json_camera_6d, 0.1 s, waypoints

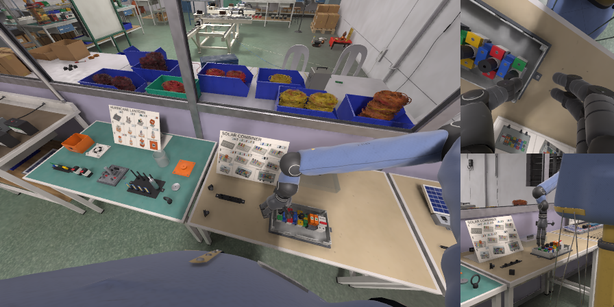R 221 295 786, 1 65 76, -98 17 -12, 50, tips 0 -37 176, 15 35 178, -15 36 178. Base. Camera 906, 0 -64 -77
{"arm": {"position": [0.221, 0.295, 0.786], "rotation": [0.210, 0.744, -0.634, -0.978, 0.170, -0.125], "gripper": 0.050, "thumb": [0.000, -0.037, 0.176], "index": [0.015, 0.035, 0.178], "middle": [-0.015, 0.036, 0.178]}, "base": [0.000, 0.000, 0.000]}

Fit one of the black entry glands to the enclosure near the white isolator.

{"arm": {"position": [0.176, 0.294, 0.793], "rotation": [0.609, 0.604, -0.513, -0.793, 0.470, -0.388], "gripper": 0.050, "thumb": [0.000, -0.037, 0.176], "index": [0.015, 0.035, 0.178], "middle": [-0.015, 0.036, 0.178]}, "base": [0.000, 0.000, 0.000]}
